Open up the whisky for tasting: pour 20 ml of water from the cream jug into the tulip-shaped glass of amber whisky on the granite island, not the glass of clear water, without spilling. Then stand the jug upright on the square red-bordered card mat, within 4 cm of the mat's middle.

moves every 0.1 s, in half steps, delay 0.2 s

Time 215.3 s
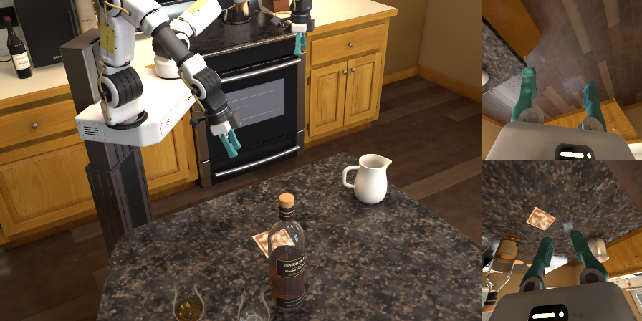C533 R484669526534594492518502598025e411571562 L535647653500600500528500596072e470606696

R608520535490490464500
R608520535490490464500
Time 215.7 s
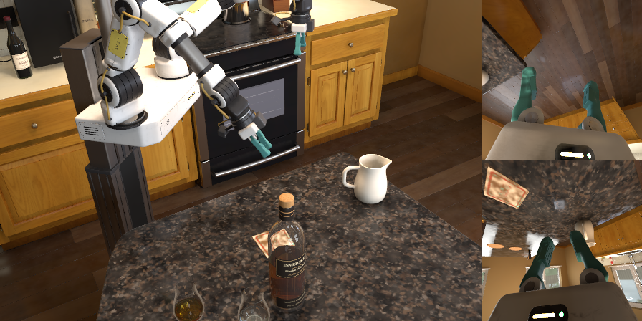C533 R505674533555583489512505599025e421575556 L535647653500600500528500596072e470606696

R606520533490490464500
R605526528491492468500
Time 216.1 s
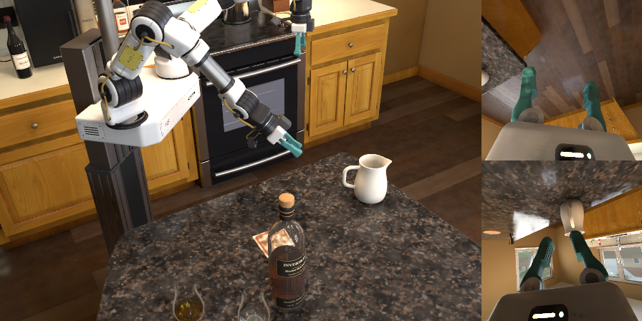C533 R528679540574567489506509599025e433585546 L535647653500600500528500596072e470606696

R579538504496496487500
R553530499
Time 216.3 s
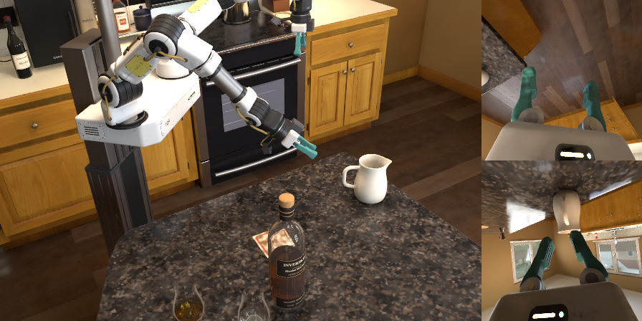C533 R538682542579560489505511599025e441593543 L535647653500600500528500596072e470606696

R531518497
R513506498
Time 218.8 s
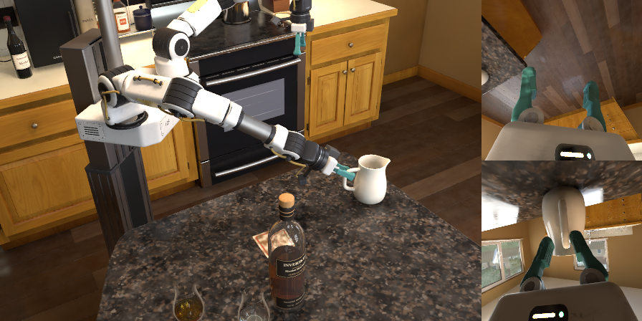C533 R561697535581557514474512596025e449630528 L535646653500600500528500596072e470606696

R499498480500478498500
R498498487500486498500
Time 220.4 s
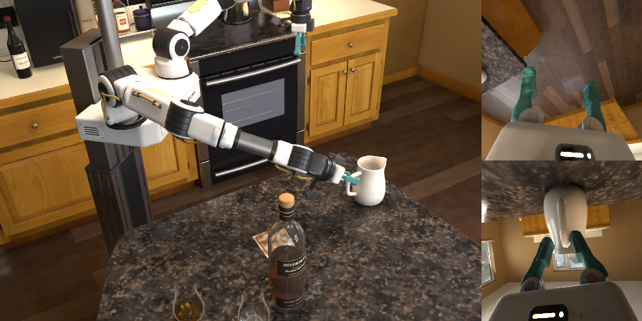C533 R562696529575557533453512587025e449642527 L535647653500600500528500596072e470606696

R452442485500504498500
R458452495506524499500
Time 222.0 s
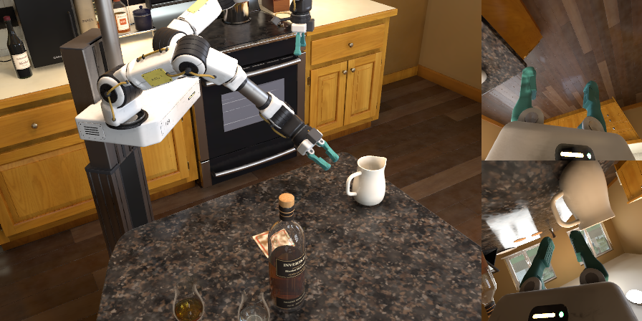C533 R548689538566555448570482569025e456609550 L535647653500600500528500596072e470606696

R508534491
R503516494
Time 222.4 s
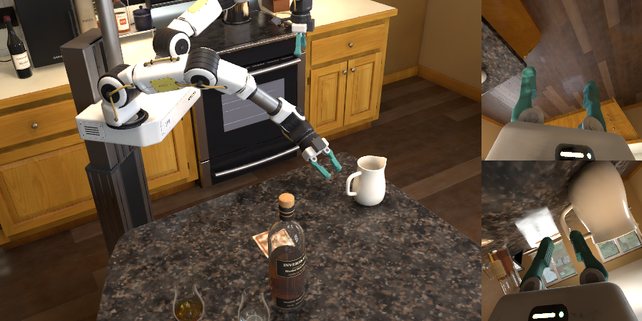C533 R550698537555557439581478554025e461619553 L536647653500600500528500596072e470606696

hold
hold
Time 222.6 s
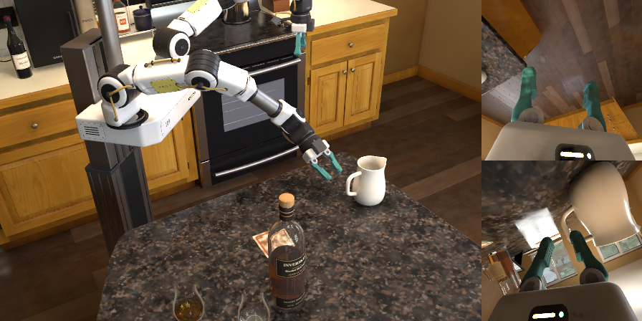C533 R550699537555557439581479554025e461620553 L535647653500600500528500596072e470606696

hold
hold
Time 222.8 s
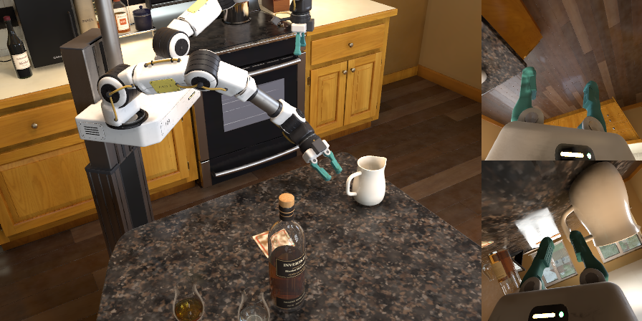C533 R550699537555557439582479554025e461620553 L535647653500600500528500596072e470606696

R498498498
hold
hold
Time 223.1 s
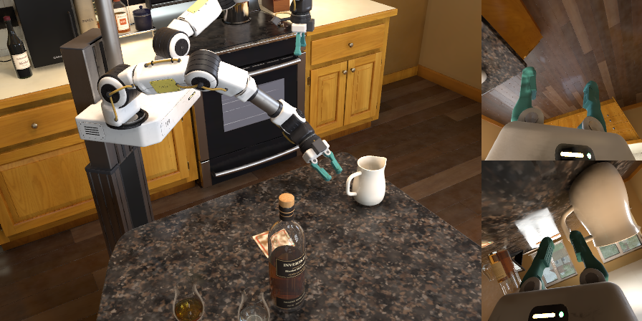C533 R550699537555557439582479554025e461620553 L535647653500600500528500596072e470606696

hold
R501500494
R506504487
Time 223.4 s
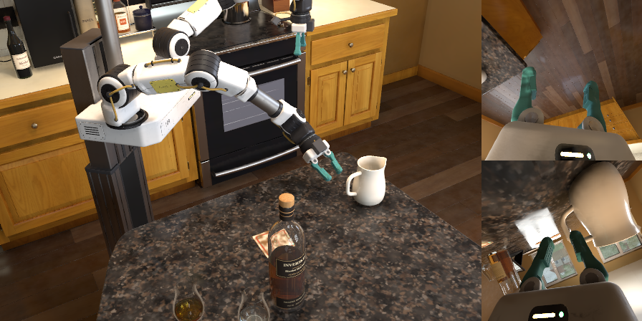C533 R551699537555557439582479554025e461620553 L535647653500600500528500596072e470606696

R516510476
R526514468
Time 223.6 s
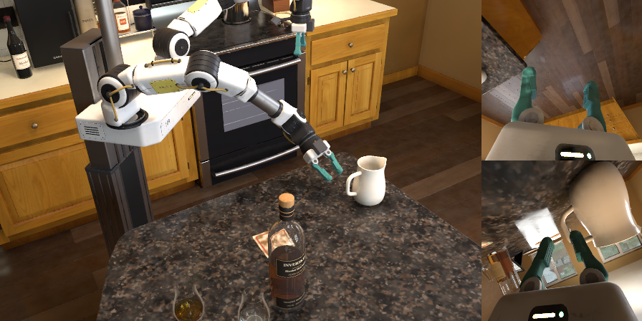C533 R551699536555557439582479554025e461621553 L535647653500600500528500596072e470606696

R531516465
R531516465
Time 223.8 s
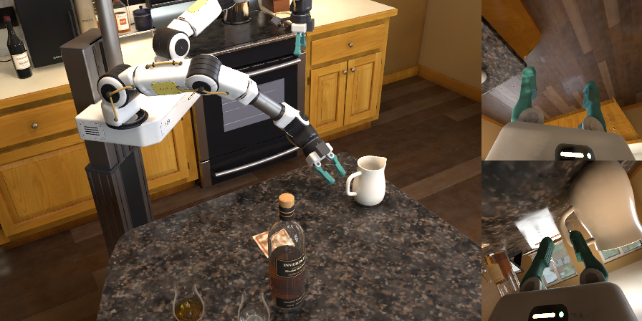C533 R553700534555557439582479554025e462623553 L535647653500600500528500596072e470606696

R521510473
R511506484
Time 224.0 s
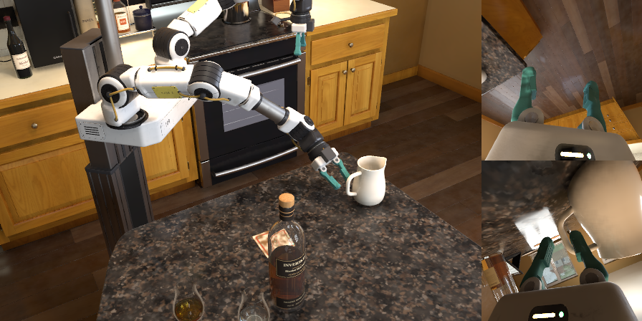C533 R557702530555558439582479554025e462628553 L535647653500600500528500596072e470606696

R503500492
hold
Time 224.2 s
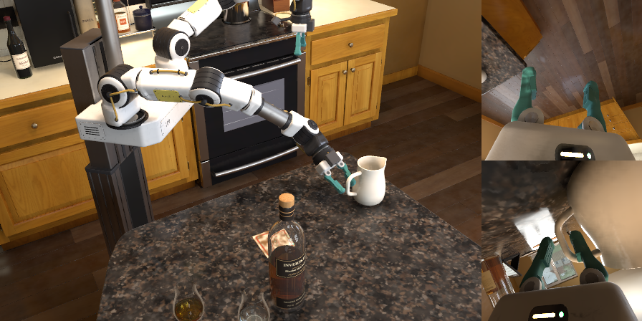C533 R559703527555558439582479554025e463632553 L536647653500600500528500596072e470606696

hold
hold
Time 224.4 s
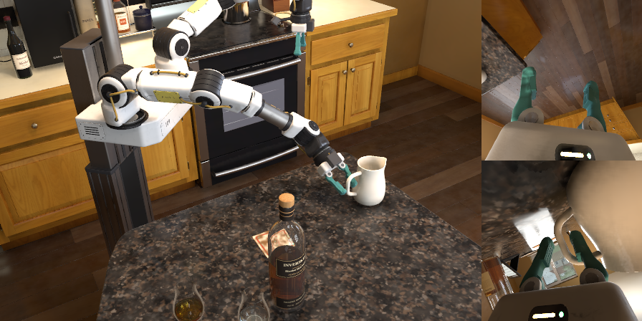C533 R560704527555558439582479554025e463634554 L535647653500600500528500596072e470606697

R498498500500500498475
hold
R496498499
hold
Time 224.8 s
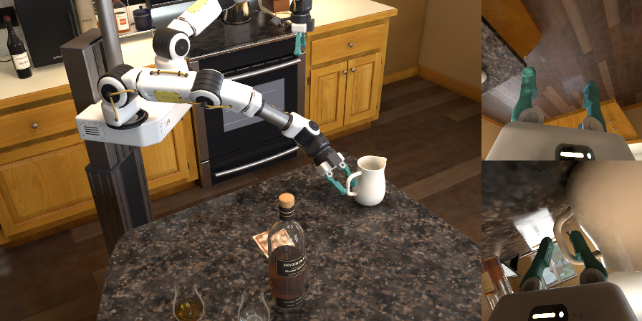C533 R560704527555557439581478554025e463634554 L535647653500600500528500596072e470606696

hold
hold
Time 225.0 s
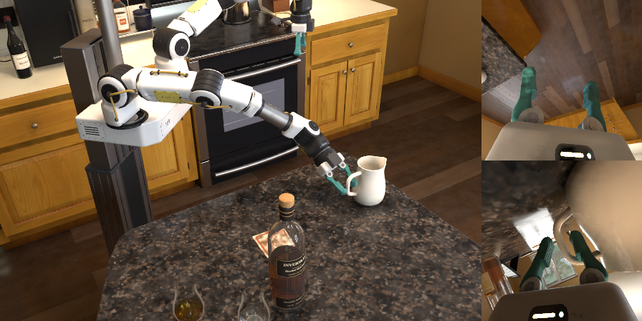C533 R560704527555557440581478554020e463634554 L535647653500600500528500596072e470606696

hold
hold
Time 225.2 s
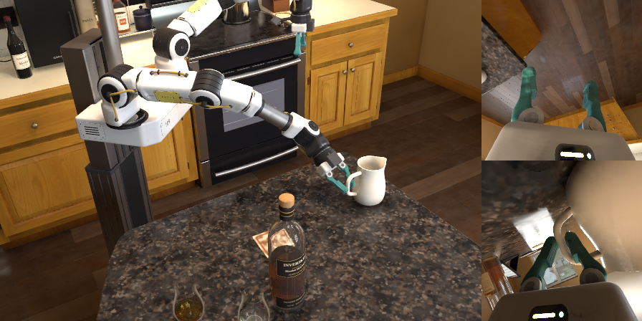C533 R560704527555557439581478554011e463634554 L535647653500600500528500596072e470606696

R496492499
R496484499
R498470500
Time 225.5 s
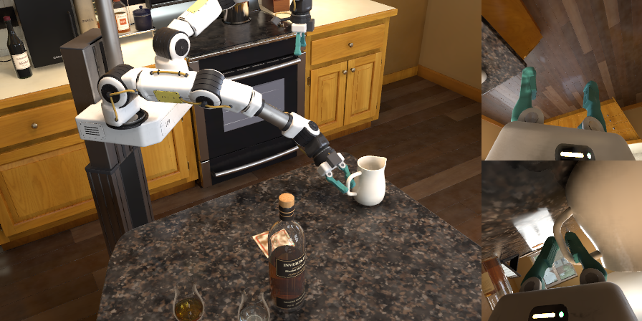C533 R560704527555557439581478554011e463634554 L535647653500600500528500596072e470606696

R498456500
R496452499
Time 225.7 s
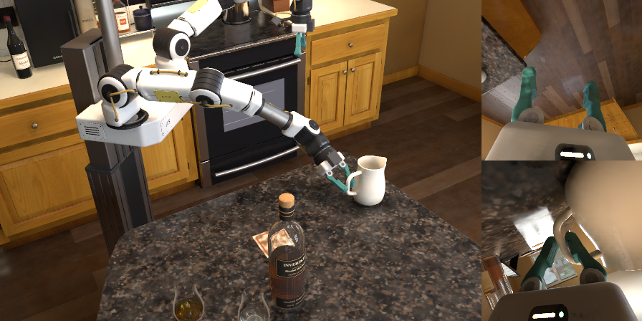C533 R560702527555557439582479554011e463633553 L536647653500600500528500596072e470606696

R496450499
R496460499
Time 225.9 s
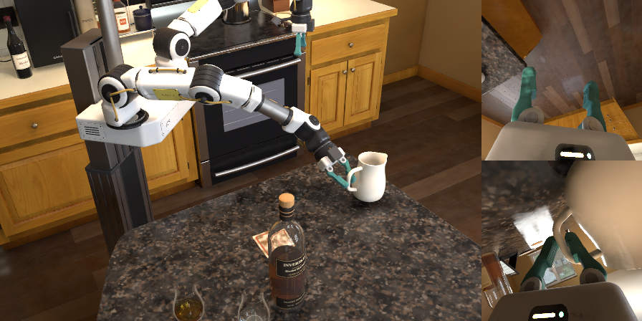C533 R560698527555557439581479554011e463630553 L536647653500600500528500596072e470606697

R498472500
hold
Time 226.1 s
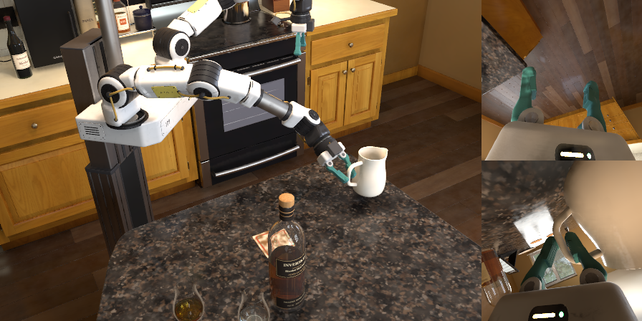C533 R560694527555557439581479554011e462627552 L535647653500600500528500596072e469606697

hold
hold
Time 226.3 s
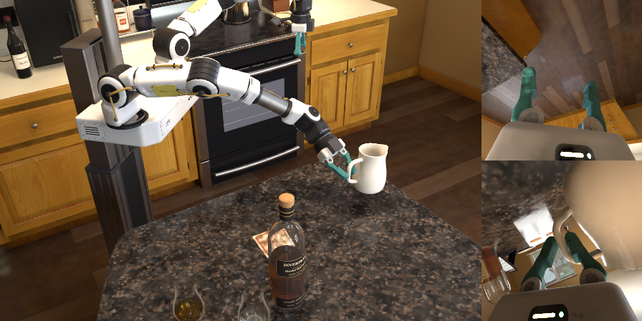C533 R560692527555558439582479554011e462625552 L535647653500600500528500596072e470606697

hold
R487494496
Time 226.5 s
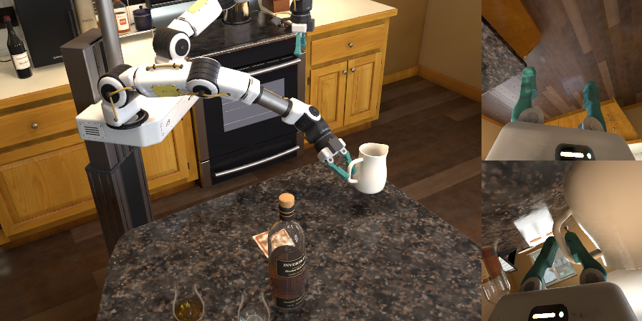C533 R560692527555557439582479554011e462625552 L536647653500600500528500596072e470606697

R475492490502504498500
R459492481502508500500
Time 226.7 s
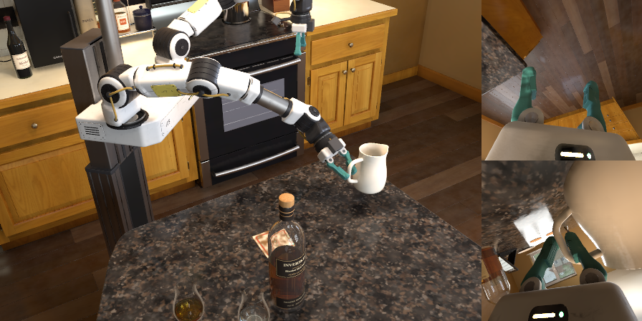C533 R560692527555557439582479554011e462625552 L536647653500600500528500596072e470606697

R442492472502512502500
R419492462501514504500
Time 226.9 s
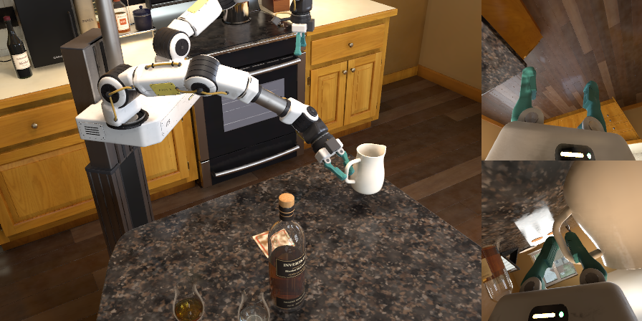C533 R557692526554558439582479553011e461623551 L536647653500600500528500596072e469606697

R403490453501518506500
R394490447501522506500
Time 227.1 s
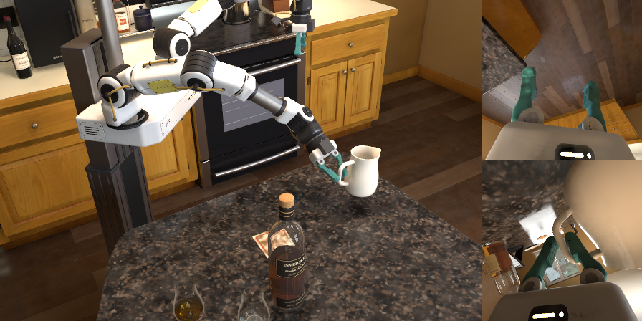C533 R551691523550559437585480549011e459619549 L536647653500600500528500596072e470606697

R390490444501522508500
R390490444503522509500
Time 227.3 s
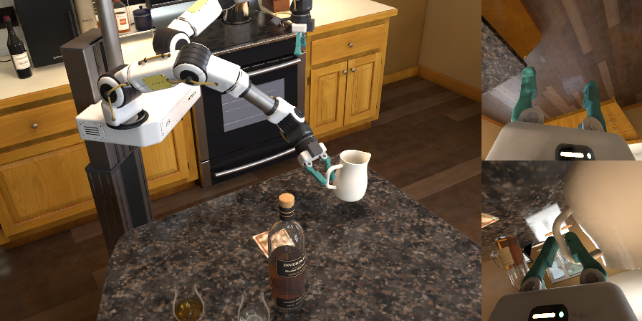C533 R541690518545560434588483544011e456613546 L535647653500600500528500596072e470606697

R390488444503522509500e458460472
R390488446501524508500e460464475
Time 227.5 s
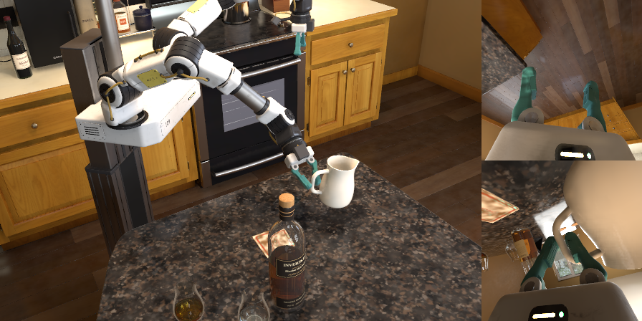C533 R530690512538561431592486538011e452607543 L535647653500600500528500596072e470606697

R390488446501524508500
R390488446501524506500
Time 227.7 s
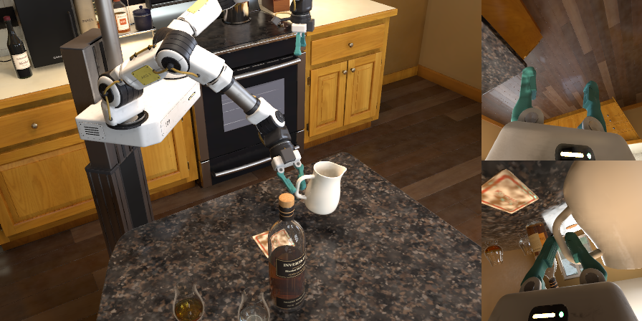C533 R519689506531563429595489531011e447602541 L535647653500600500528500596072e470606696

R390488444501524506500
R390488444501524508500
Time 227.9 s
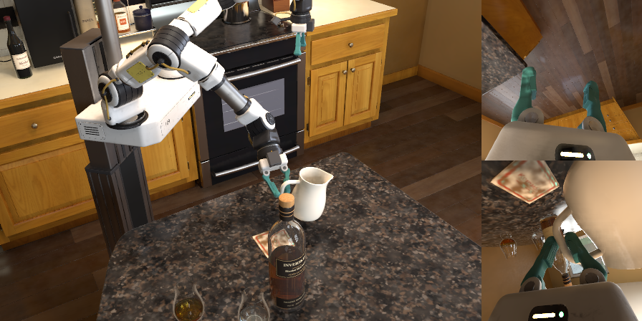C533 R508688501523564427597492523011e443598539 L535647653500600500528500596072e470606696

R390488444501524508500
R390488444501524508500
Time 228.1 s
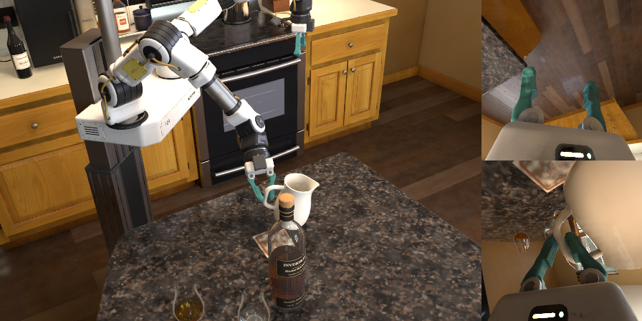C533 R498687495515565425599495515011e439595537 L535647653500600500528500596072e470606696

R390486444501524508500
R392486445503524509500
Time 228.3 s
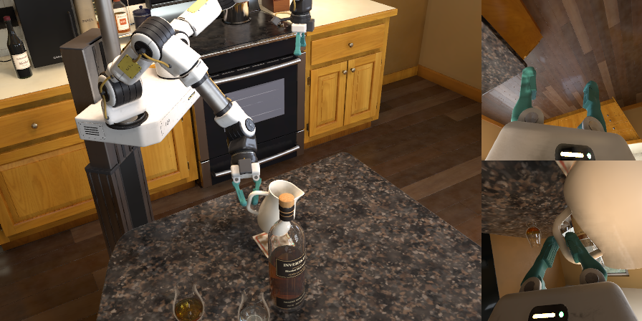C533 R487686489507565425600498507011e435592537 L535647653500600500528500596072e470606696

R392486443501524508500
R392486443501524508500
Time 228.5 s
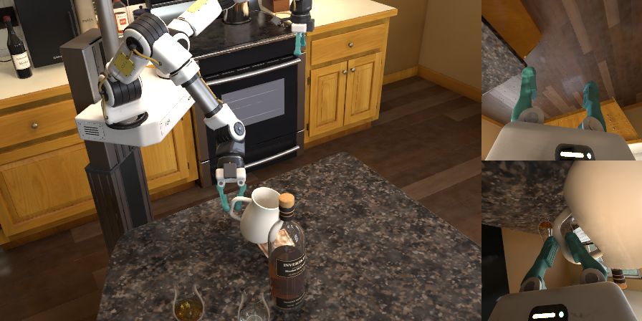C533 R476685484498566425600502499011e431589536 L535647653500600500528500596072e470606696

R392486443501524508500
R392486443501524508500
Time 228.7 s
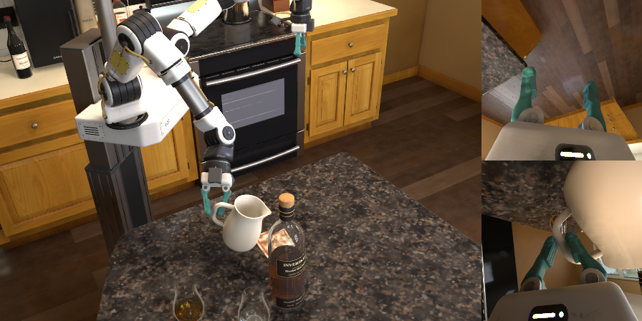C533 R465684478490566426599505491011e427587535 L535647653500600500528500596072e470606696

R394486443501524508500
R396486443501524508500
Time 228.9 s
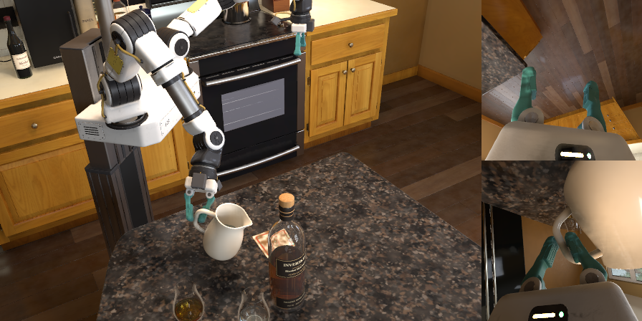C533 R455683471481566428598509483011e424586534 L535647653500600500528500596072e470606696

R397486441501524508500
R399484440500524510500e472512475
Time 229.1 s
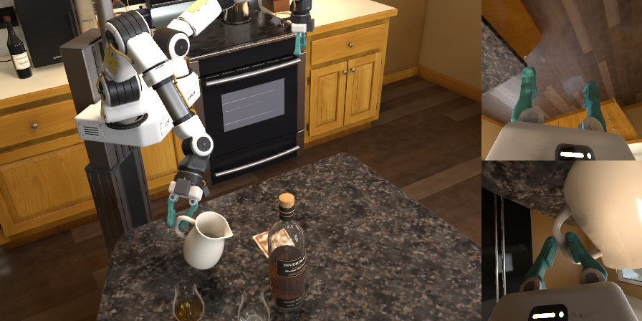C533 R444682465473566430596513475011e421586533 L535647653500600500528500596072e470606696

R405480441504524513500
R427474451509520520500
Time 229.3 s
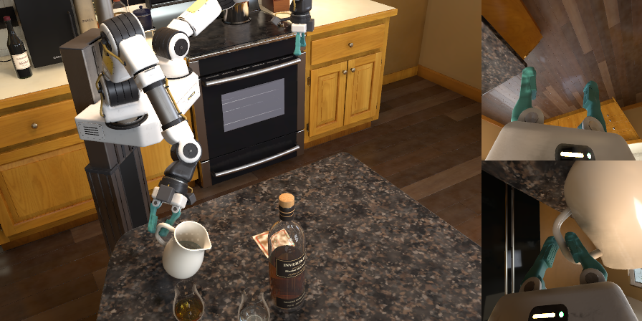C533 R433681459464565433593517467011e418586531 L535647653500600500528500596072e470606696

R456468460514512527500
R488464474515506531500
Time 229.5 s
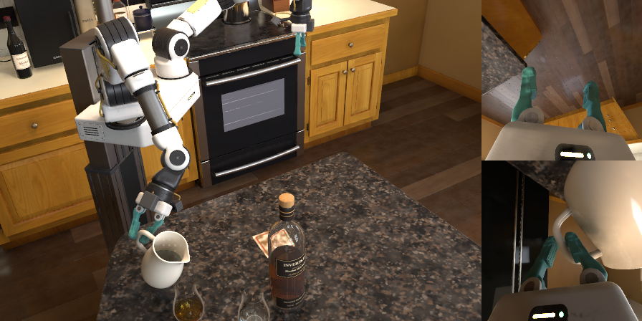C533 R424680453455564438588523459011e415588528 L535647653500600500528500596072e470606696

R511464482517502531500
R525466486519500532500
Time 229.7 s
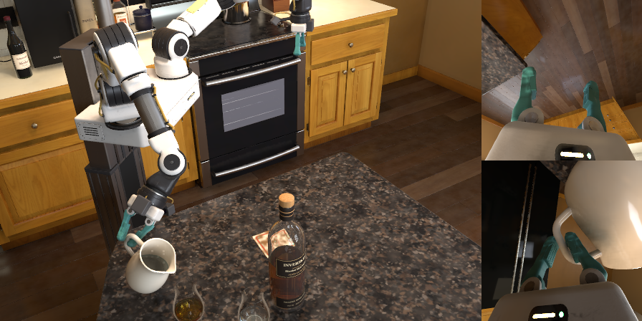C533 R420677449446563444584535458011e415590526 L535646653500600500528500596072e470606696

R527468486519498530500
R524474488516498525500
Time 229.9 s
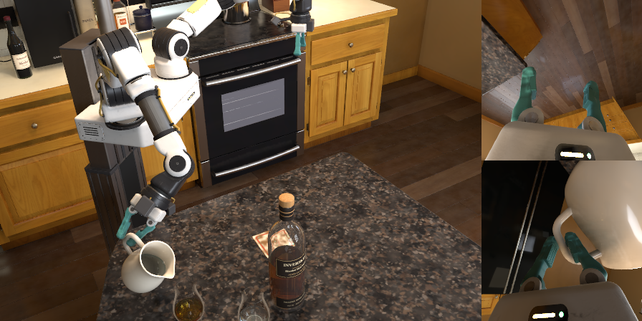C533 R422673447438559449578548460011e417593524 L535647653500600500528500596072e470606696

R520478491513498520500
R513484494507500516500
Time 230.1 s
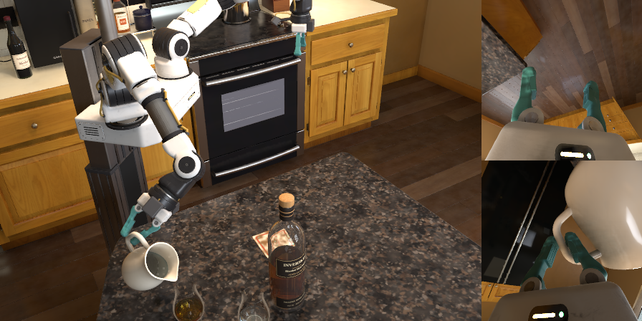C533 R425671445432556453573559465011e419596522 L535647653500600500528500596072e470606696

R509488497503500509500
hold
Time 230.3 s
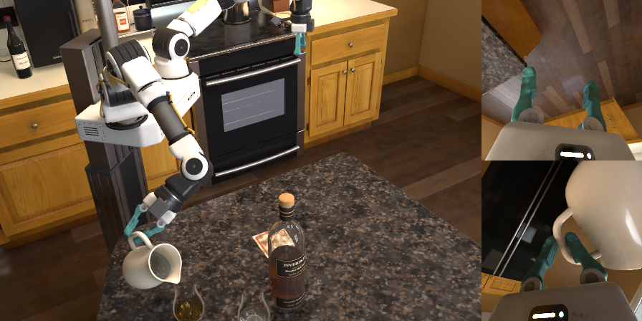C533 R427669444428553455569565468011e422599521 L535647653500600500528500596072e470606696

hold
hold
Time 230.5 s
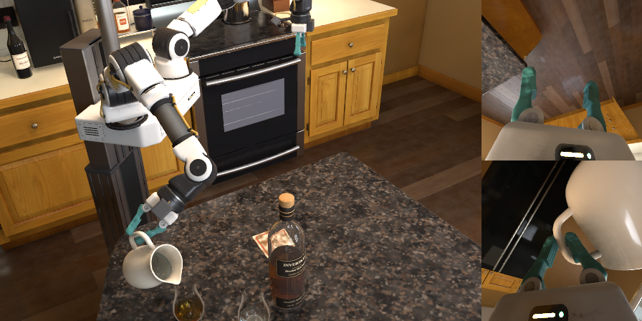C533 R428669443427551456567567468011e423601520 L535647653500600500528500596072e470606696

hold
hold
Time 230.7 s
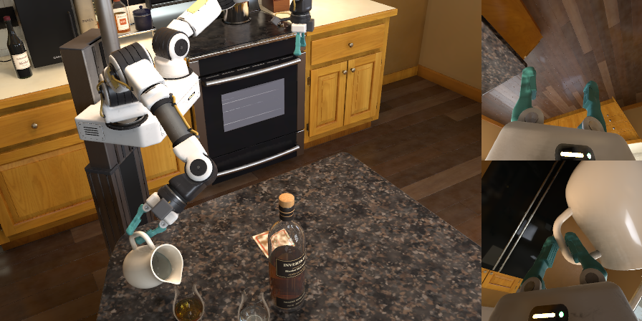C533 R428669443427551455567567468011e423601520 L535647653500600500528500596072e470606696

R499496504500500502500
R499496506
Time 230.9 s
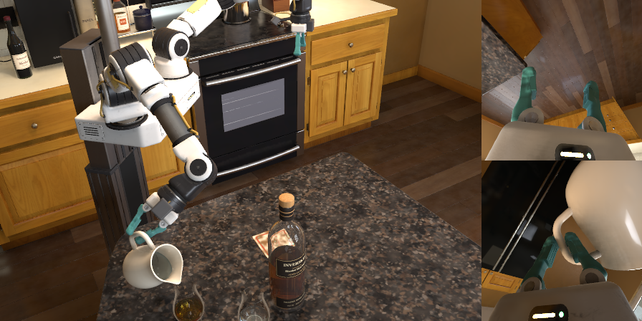C533 R428669443427551455567567468011e423601520 L535647653500600500528500596072e470606696

R499494506498500500500
R499494504
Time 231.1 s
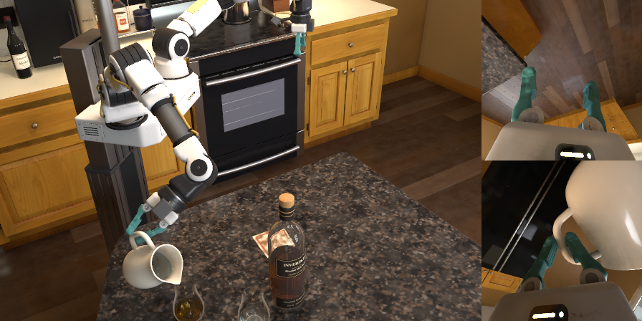C533 R428669444426551455566568468011e423601520 L535647653500600500528500596072e470606696

hold
hold
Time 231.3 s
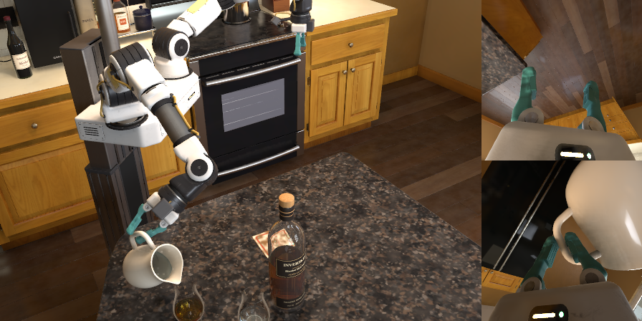C533 R428668444426551455566568468011e423601520 L535647653500600500528500596072e470606696

hold
hold
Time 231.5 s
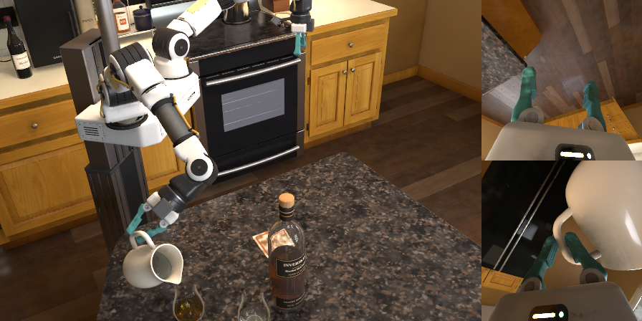C533 R428669444426551455566567468011e423601520 L535647653500600500528500596072e470606696

hold
hold
